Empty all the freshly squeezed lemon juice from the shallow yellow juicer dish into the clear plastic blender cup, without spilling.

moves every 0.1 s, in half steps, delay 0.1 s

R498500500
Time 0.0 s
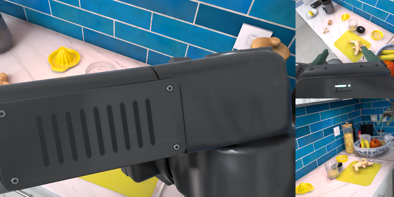C547 R503582312462566565589506546110e435520260

R500502502500502500500
R503504507500504500500
R509512518498512498500
R515522531498524498500
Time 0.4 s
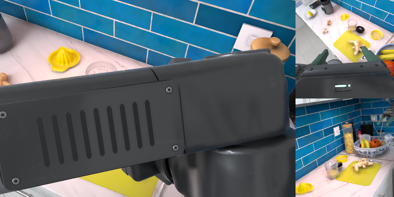C547 R504583314466567566591506542110e435520260

R519532544502532498500
R526538551505536497500
R529540556507536497500
R529540558508536499492
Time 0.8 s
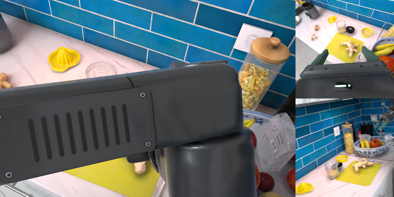C547 R510591324484565574598504517110e433520259

R530542560510538502500
R530542564514536502482
R529542566514536500500
R531544566514536500487
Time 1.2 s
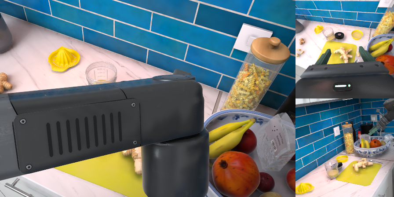C547 R517601338505558581599505490092e437520261

R533544566516536503500
R533546566513536504486
R533548568512536504500
R533548568512536502488
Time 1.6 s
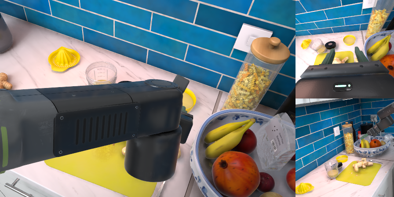C547 R525611353526550582593510465065e447521268

R533548568508538501500
R535550567504538503494
R534550565501538504500
R532552562499538506500
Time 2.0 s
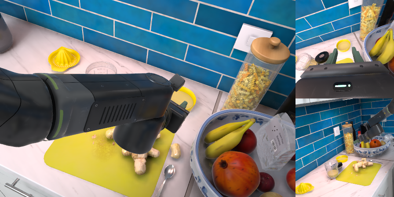C547 R533622368548548573579513440047e457525281

R531552558495536505500
R531552556493536507500
R530550552492534511500
R529552545490532512500
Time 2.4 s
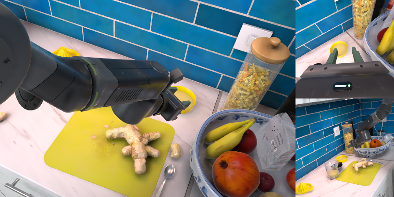C547 R540635381562555555559514420047e467532296

R524550537490528512500
R519546532492524513500
R515538521494518511500
R512530512495510507500
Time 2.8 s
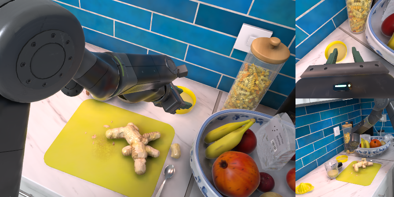C547 R545645388565565539541513410047e473540308

R507518505497506504500
R504508501
R500500500
hold
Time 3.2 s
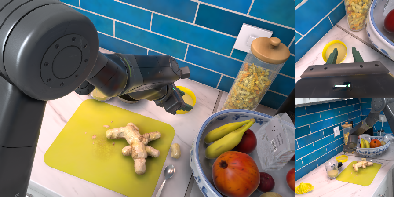C547 R546648389565566537539512409047e475542310

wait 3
R498498498
R498496498
hold
hold
R498500498500500500476
R500504498
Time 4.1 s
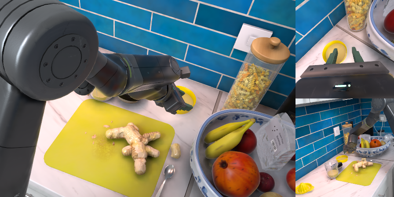C547 R546648389565566537539512409047e475542310

R502510498
R508522501
R512532504
R513534506
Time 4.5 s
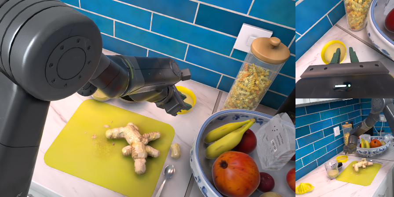C547 R548652389565566536539512409023e477545313

R513532508
R511526508
R507520505
R504510503
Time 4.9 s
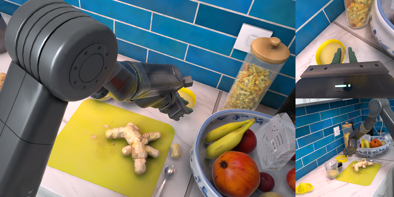C547 R551659391565566537539512409023e481549317

R500504500
hold
hold
R498498500498500500478
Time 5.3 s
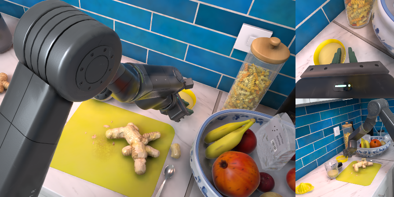C547 R551660392565566537539512409023e481549317

hold
hold
hold
hold
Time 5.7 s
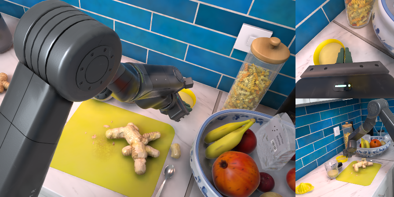C547 R551660392565567536539512408004e481550317

hold
hold
hold
hold
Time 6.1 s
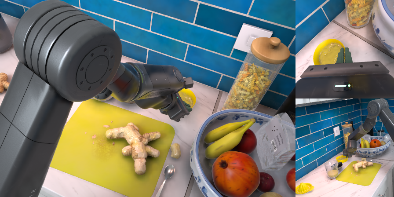C547 R551660392565567536539511408004e481550317

hold
hold
hold
hold
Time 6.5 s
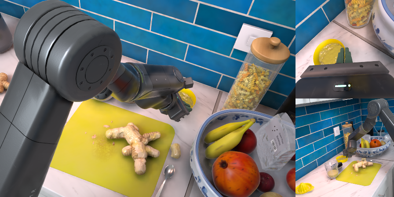C547 R551660392565567536539511408004e481550317

hold
hold
hold
hold
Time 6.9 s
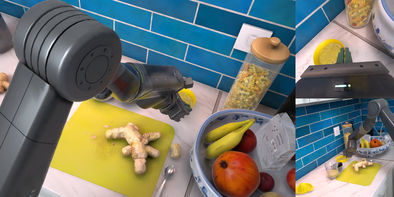C547 R551660392565567536539511408004e481550317

hold
hold
hold
hold
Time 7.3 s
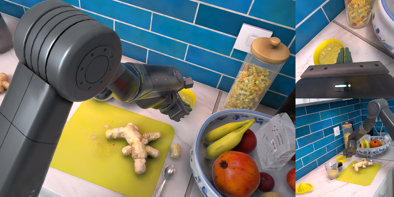C547 R551660392565567536539512408004e481550317

hold
R498494498
R498484498
R496472499
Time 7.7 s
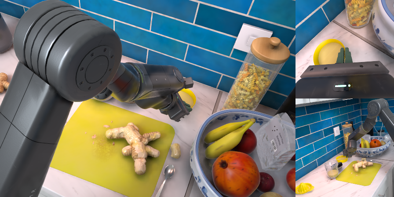C547 R551660392565567536539511408004e481549316

R492460499
R488448498
R478438496502498500500
R466434496502496500500
